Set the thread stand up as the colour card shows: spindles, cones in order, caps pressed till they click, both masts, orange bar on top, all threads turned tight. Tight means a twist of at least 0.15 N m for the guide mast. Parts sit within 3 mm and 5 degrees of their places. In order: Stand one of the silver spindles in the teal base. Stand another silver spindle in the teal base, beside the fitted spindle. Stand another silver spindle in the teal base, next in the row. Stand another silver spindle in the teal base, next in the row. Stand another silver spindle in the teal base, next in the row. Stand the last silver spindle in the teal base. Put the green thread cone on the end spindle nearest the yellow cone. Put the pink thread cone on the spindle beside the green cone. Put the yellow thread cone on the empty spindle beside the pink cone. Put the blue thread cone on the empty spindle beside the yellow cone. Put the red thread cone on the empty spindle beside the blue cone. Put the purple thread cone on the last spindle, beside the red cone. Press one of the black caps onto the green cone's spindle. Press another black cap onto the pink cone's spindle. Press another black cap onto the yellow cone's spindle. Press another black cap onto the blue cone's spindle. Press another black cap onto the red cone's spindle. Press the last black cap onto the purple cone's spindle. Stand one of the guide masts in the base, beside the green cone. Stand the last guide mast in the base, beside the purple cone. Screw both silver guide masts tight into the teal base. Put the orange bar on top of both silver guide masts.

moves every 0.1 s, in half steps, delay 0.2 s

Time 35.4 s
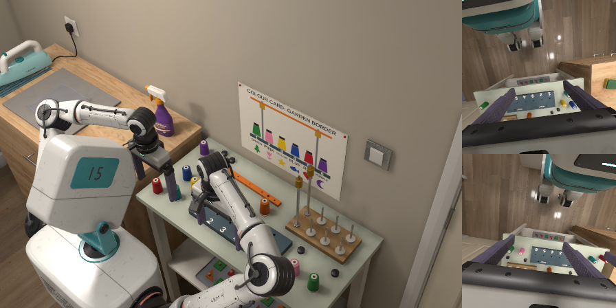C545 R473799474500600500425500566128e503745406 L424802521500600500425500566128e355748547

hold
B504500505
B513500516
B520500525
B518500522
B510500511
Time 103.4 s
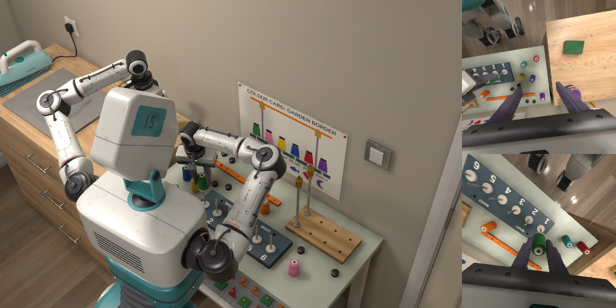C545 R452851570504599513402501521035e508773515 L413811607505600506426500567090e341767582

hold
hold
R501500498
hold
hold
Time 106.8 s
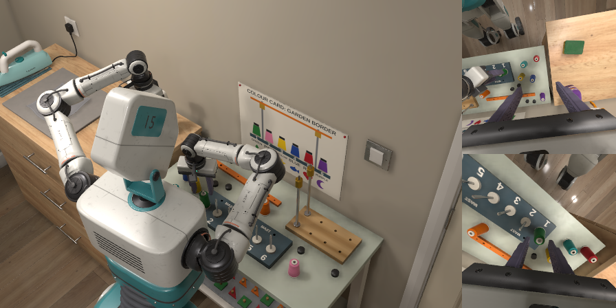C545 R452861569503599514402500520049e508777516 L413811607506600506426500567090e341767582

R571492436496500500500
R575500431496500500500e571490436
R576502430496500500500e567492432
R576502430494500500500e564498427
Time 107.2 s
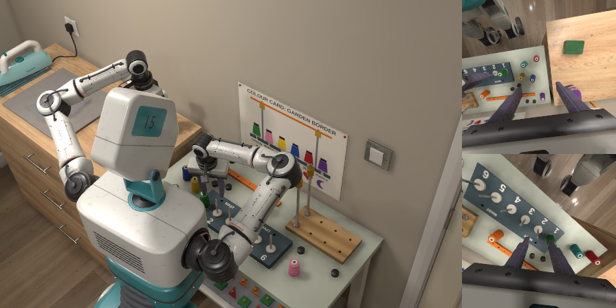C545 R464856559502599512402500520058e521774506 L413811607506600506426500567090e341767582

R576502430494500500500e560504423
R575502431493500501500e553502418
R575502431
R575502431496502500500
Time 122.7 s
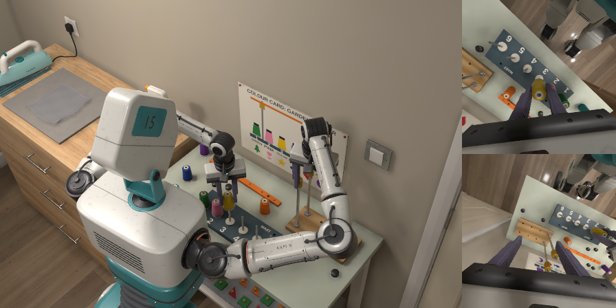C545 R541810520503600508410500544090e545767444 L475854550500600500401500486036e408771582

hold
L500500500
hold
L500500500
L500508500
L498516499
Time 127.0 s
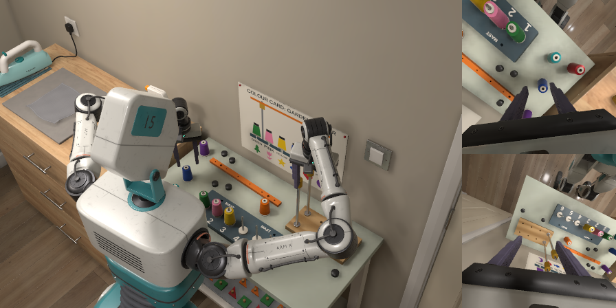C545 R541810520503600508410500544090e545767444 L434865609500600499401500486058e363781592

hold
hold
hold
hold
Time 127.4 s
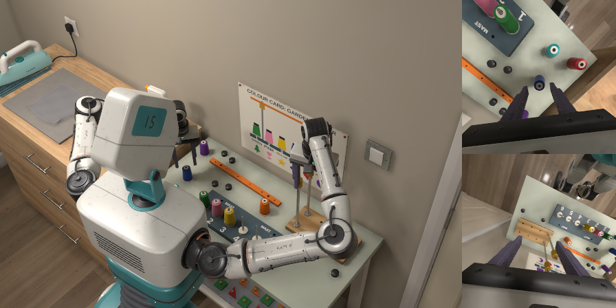C545 R541811520503600508410500544090e545767444 L433870612500600500401500486058e363783593

L499514497
L498530495
L500544496
L501550498
L500542500
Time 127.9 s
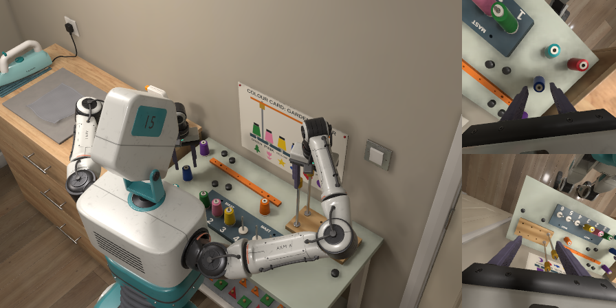C545 R541811520503600508410500544090e545767444 L433874611500600500401500486058e363784593

L500528500e508506501
L500512500
hold
hold
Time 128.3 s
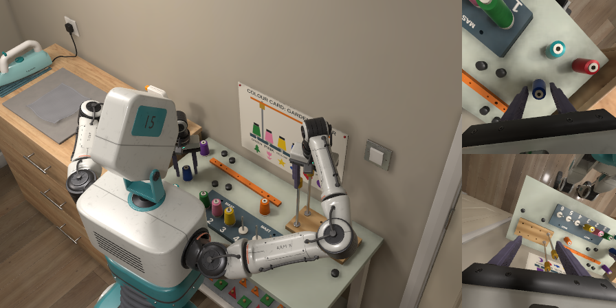C545 R541811520503600508410500544090e545767444 L433883611500600500401500486058e365788593

L500500500500500500460
L500500500500500500460
L500500500500500500460
hold
L500500500500500500460
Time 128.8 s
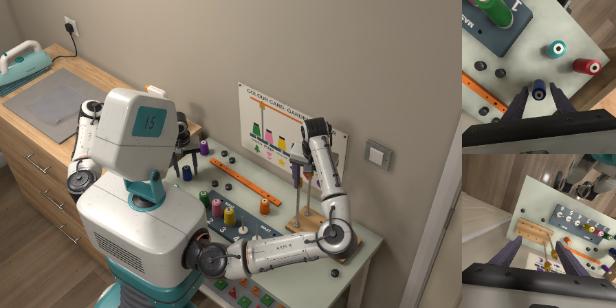C545 R541811520503600508410500544090e545767444 L433883611500600500401500486057e365788593

L500500500500500500490
L500498500500500500490
L500482500500500500490
L502462501
L503436499
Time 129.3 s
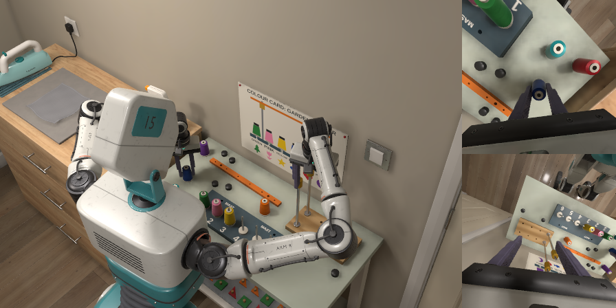C545 R541811520503600508410500544090e545767444 L433883611500600500401500486037e365788593

L505416493
L516412476
L531420456e515458495
L546438439e534460497
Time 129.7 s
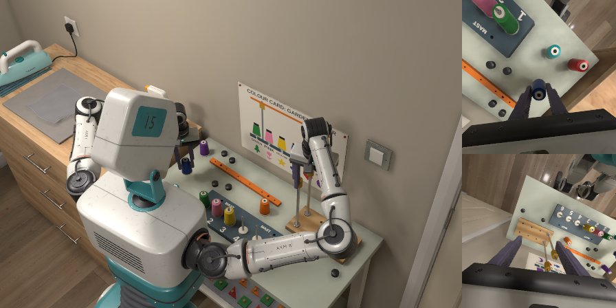C545 R541811520503600508410500544090e545767444 L433870610500600500401500486037e362783593

L555458428e546470497
L560476421
L563486420
L562492417
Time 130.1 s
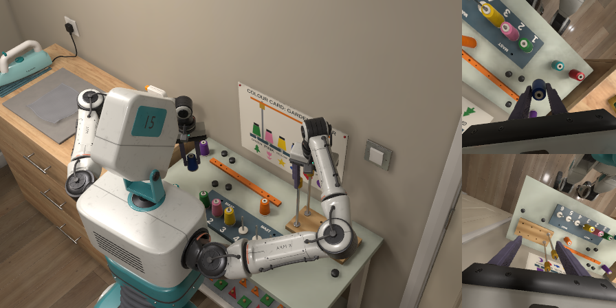C545 R541811520503600508410500544090e545767444 L442856598500600500401500486037e369775592

L562494417e569486489
L564496418e573486485
L564496418e575490481
L561494419e574494478
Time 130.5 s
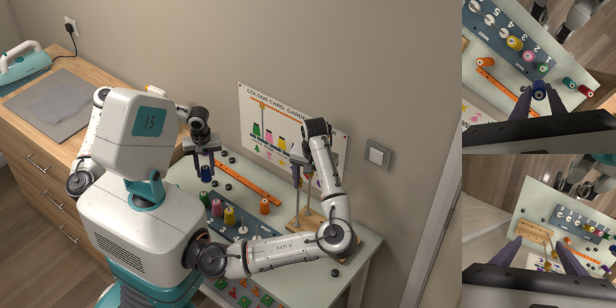C545 R541811520504600508410500544090e545767444 L456853579500600501401500486037e383772590

L561494419e576494473
L562496417e576494466
L562496417
L560496421
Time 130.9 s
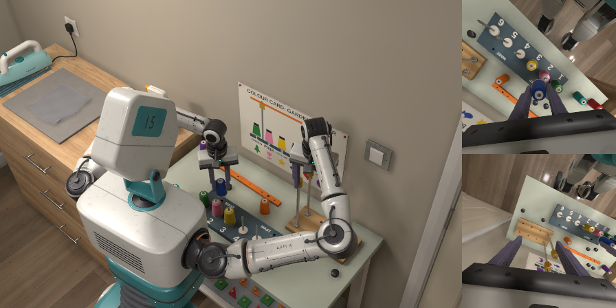C545 R541810520504600508410500544090e545767444 L470852561499600501401500486037e401770585

L555502428
L541512448
L523518470
L509512489
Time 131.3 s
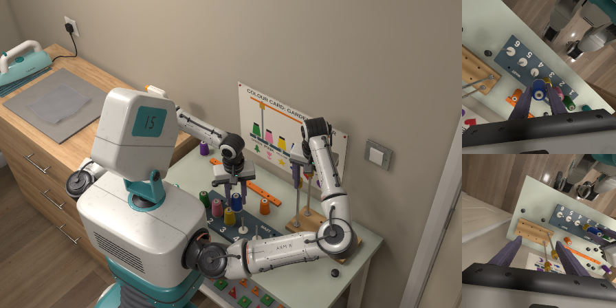C545 R541811520504600508410500544090e545767444 L483852544499600500401500486037e417770575

hold
hold
hold
hold
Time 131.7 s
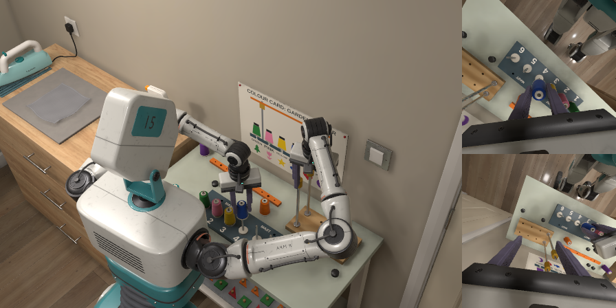C545 R541811520504600508410500544090e545767444 L486854539500600500401500486037e421772573

L500508500
L500518500
L501524498e505506498
L500528500e505506498
L500542500
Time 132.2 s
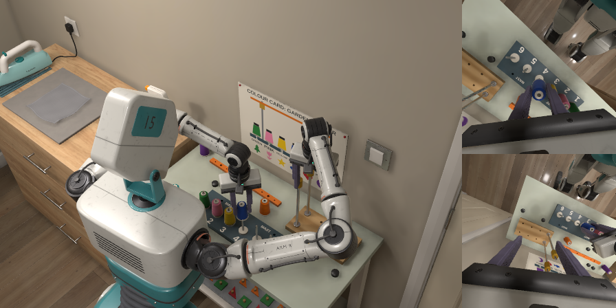C545 R541811520503600508410500544090e545767444 L486856539500600500401500486037e421773573

L500556500
L500560500
L500556500
L500542500
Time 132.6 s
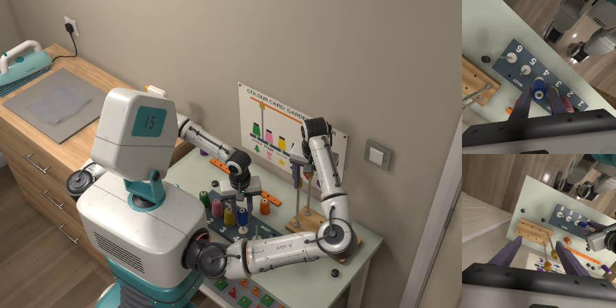C545 R541811520503600508410500544090e545767444 L486866539500600500401500486037e423777573

L500526500
L500512500
hold
hold
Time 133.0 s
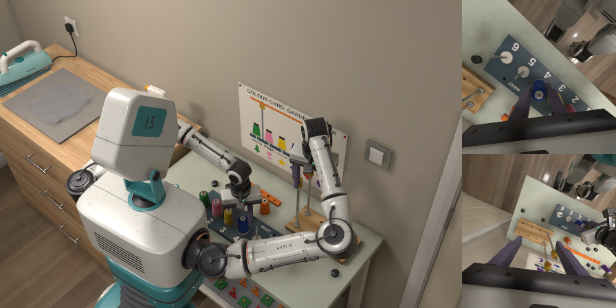C545 R541811520503600508410500544090e545767444 L486875539500600500401500486037e424782573

L500502500500500500511
hold
hold
hold
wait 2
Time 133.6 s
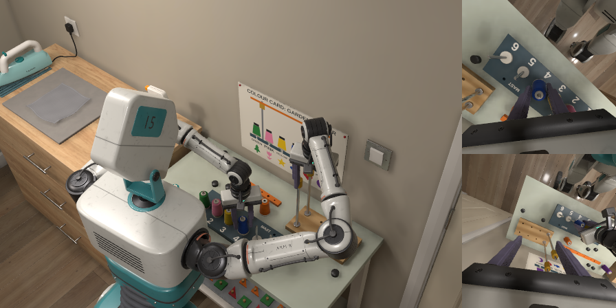C545 R541811520503600508410500544090e545767444 L486875539500600500401500486049e424783573

L500496500
L500480500
L500458500e494472500
L500436500e492462499
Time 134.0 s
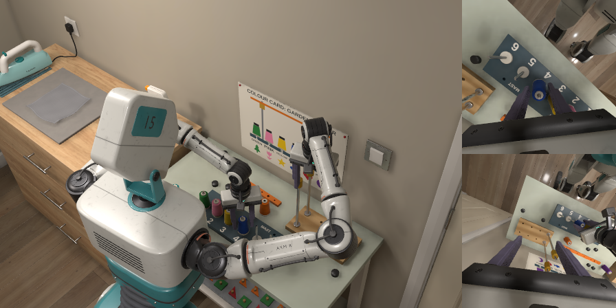C545 R541811520503600508410500544090e545767444 L486875539500600500401500486048e424783573

L497426501500500500509e487460501
L475440507497500501500e470468516
L449462514496500500500e451474530
L424484521494500500500e428484544
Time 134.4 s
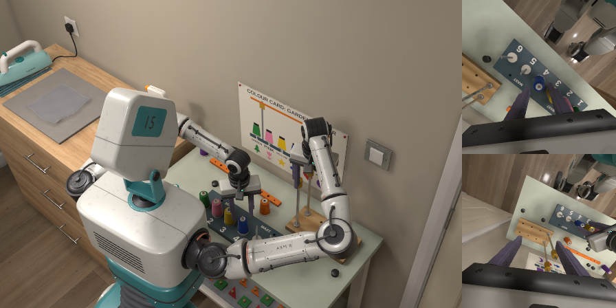C545 R541811520503600508410500544090e545767444 L485861540500600500401500486048e422775573

L405500526492500499500e410494552
L397508529489500500500e397500551
L398510532489500500500
L401512537491500501500
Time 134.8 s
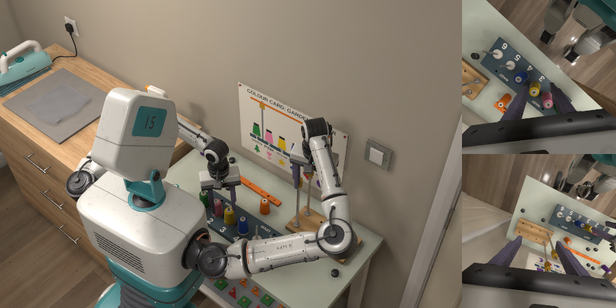C545 R541810520503600508410500544090e545767444 L467858545501600495401501486057e406771583

L403512542491500501500
L407512548491500501500
L410512556491500501500
L414510562491500501500e387520495
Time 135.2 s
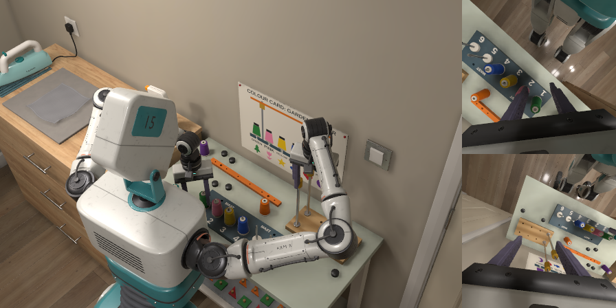C545 R541811520503600508410500544090e545767444 L446860553503599488401501486057e381774591

L417510566491500501500e391516486
L423510572491500501500
L428510576491500501500
L433510581491500501500
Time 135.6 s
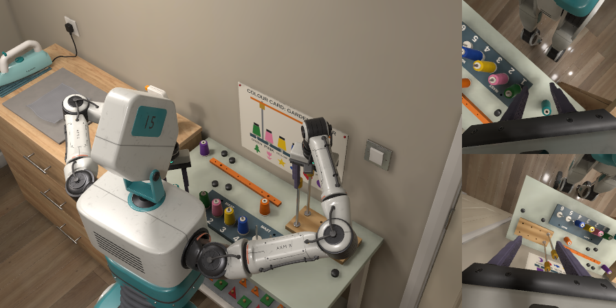C545 R541811520503600508410500544090e545767444 L427863567504598480401501486057e354779590

L436510582491500501500
L440514584493500501500
L445516577494500500500
L460520555496500500500e494506498
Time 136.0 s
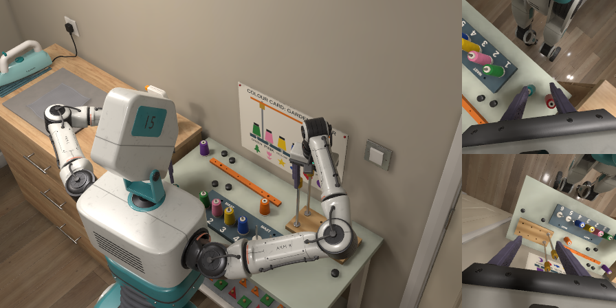C545 R541811520503600508410500544090e545767444 L412865585504596473401500485057e339785586

L478524532e502498501
L492516514e502498501
L498504506e500502500
L499500502500500500500
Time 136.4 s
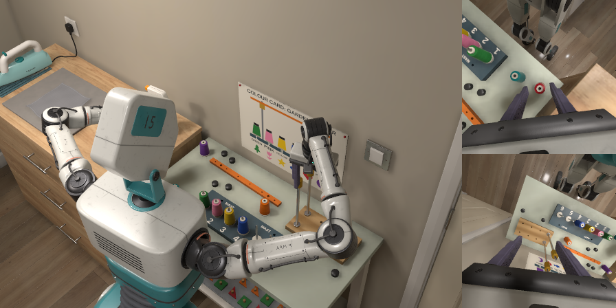C545 R541811520503600508410500544090e545767444 L405870596504595469401500485057e336786585

L500500500
hold
hold
L502514496500502500500
L500532496
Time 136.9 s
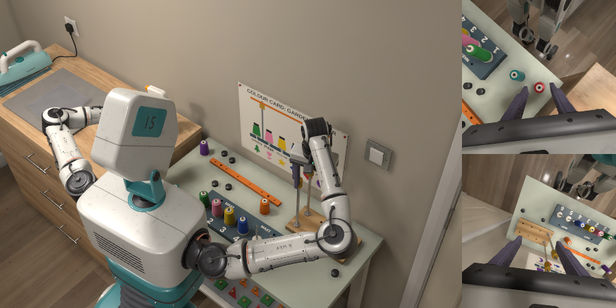C545 R541811520503600508410500544090e545767444 L404870596504595469401500485057e336787585

L499548497
L500554500
L500544500
L500528500
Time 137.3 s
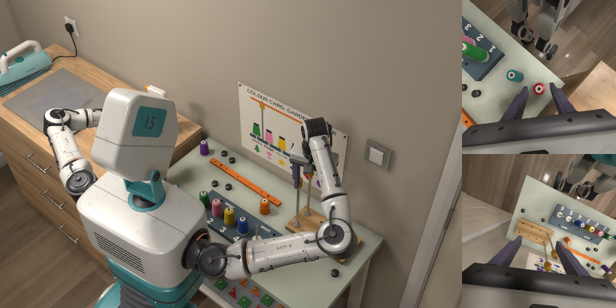C545 R541811520503600508410500544090e545767444 L404876596504595469401500486057e337789585

L500512500
hold
hold
L500500500500500500460
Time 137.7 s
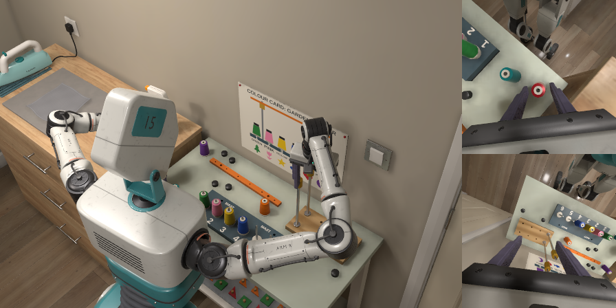C545 R541811520503600508410500544090e545767444 L404883596504595469401500486057e339791586

L500500500500500500460
L500500500500500500460
hold
hold
L500500500500500500462
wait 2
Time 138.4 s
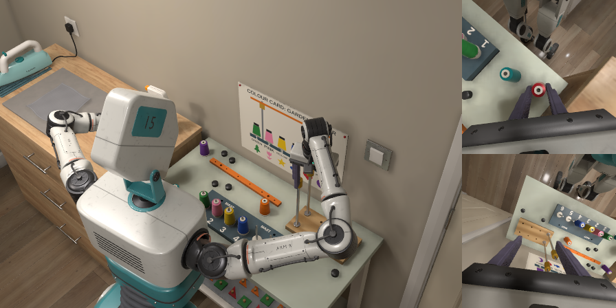C545 R541811520503600508410500544090e545767444 L404883596504595469401500486037e339791586

L500490500
L500474500
L504450495
L509424489e491474494
L520418472500498500500e497472497
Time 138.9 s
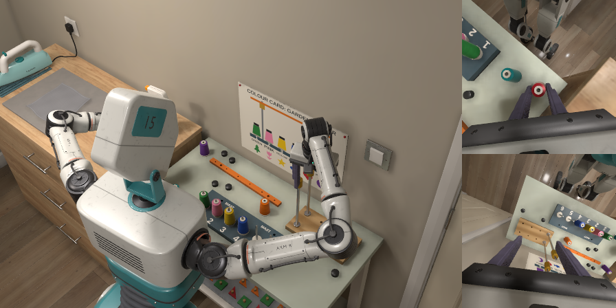C545 R541811520503600508410500544090e545767444 L404880596504595469401500486037e338790586

L537426452e504474500
L550444436499496502500e517480507
L559462425497496501500e530482512
L563478420498496499500e537484515
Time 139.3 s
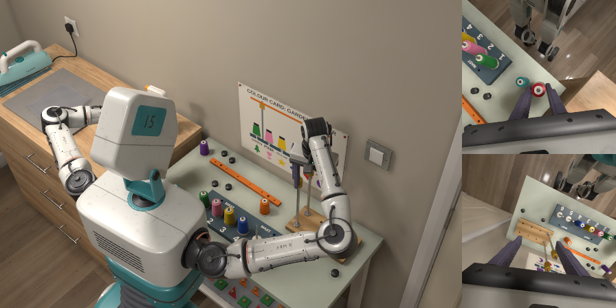C545 R541811520504600508410500544090e545767444 L409864589505595470401500485037e337785585

L565488421498496499500e547482517
L568490422498496499500
L572492424499494497500
L577492428499494497500
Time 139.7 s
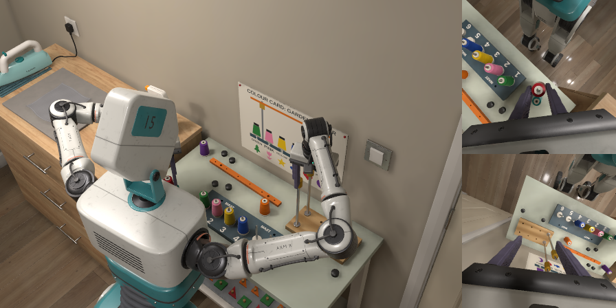C545 R541810520504600508410500544090e545767444 L423858572505595470402499482037e346781588

L580490431
L582490436498496499500e592480507
L584492442498494499500e595478500
L589492446501494498500
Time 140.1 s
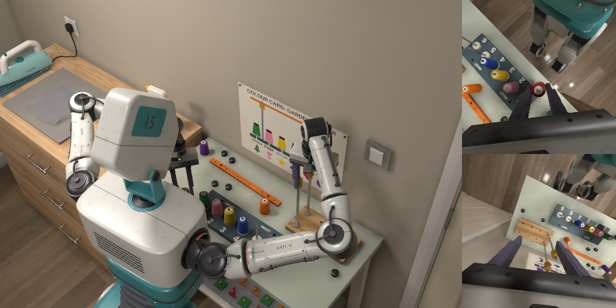C545 R541810520504600508410500544090e545767444 L439856556506595470402499479037e363777592

L592490449501496498500
L594490454499496497500
L595492459499494497500
L597492464e591496468
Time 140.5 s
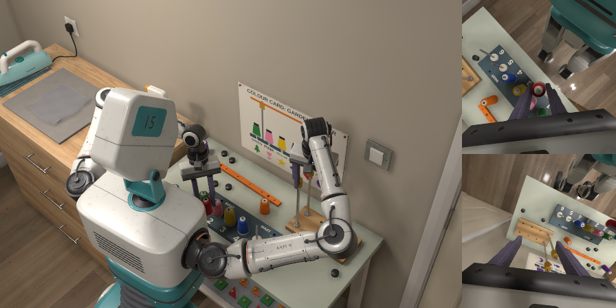C545 R541810520504600508410500544090e545767444 L459854543507595471403499475037e386774590

L598492466501496498500
L597492468501494498500
L595496469
L578504478501496498500
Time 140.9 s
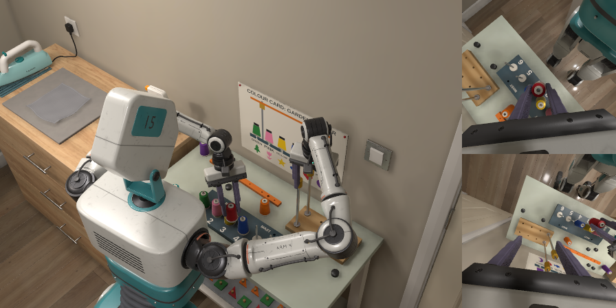C545 R541811520504600508410500544090e545767444 L480852535508595470404499472037e407774583

L551514486
L526516493
hold
hold
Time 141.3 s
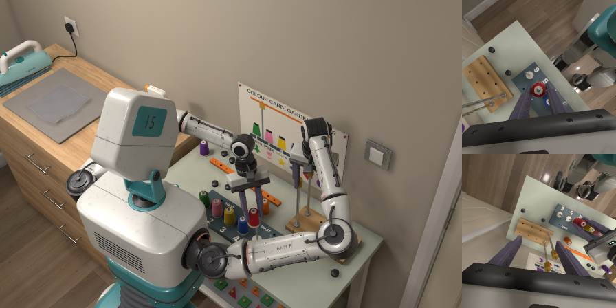C545 R542811520504600508410500544090e545767444 L497853529509595471405499469037e421777574

hold
hold
hold
L499508502
L498516504
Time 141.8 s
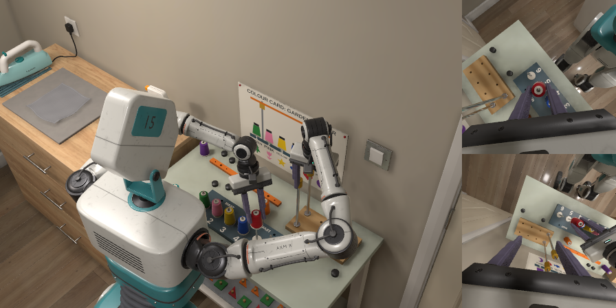C545 R541811520503600508410500544090e545767444 L498854529509595471405500469037e422778574

L499524502e503504499
L499530502
L500544500
L500558500
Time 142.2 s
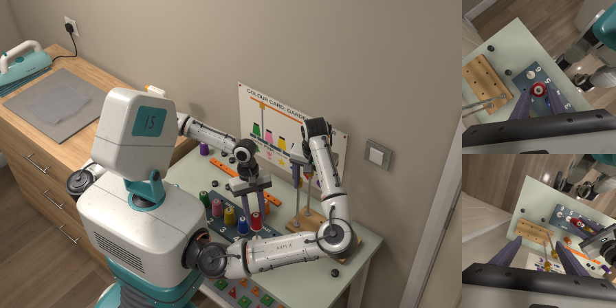C545 R541811520503600508410500544090e545767444 L498858529509595471405500469037e422779574

L500560500
L500556500
L500542500
L500526500
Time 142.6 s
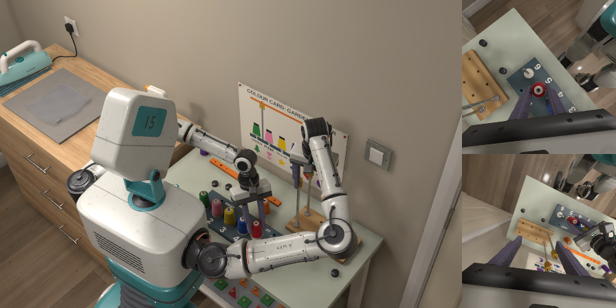C545 R541811520503600508410500544090e545767444 L498870529509595471405500469037e423785574

L500512500
hold
hold
L500500500
hold
